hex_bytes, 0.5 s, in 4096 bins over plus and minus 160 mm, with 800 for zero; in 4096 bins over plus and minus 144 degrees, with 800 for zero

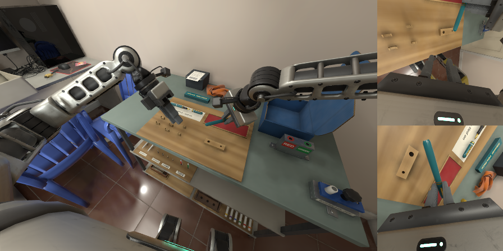R 144 335 344, -13 91 40, -32 -42 85, 13. L -43 293 299, 55 79 -25, 54 -57 -62, 30. Base. Head 14 47. Camera 431, 0 73 68, 100 0 0

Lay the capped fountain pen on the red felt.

64B8378FB8F3779985FFF7E67F07EA800804801B96800800800800800
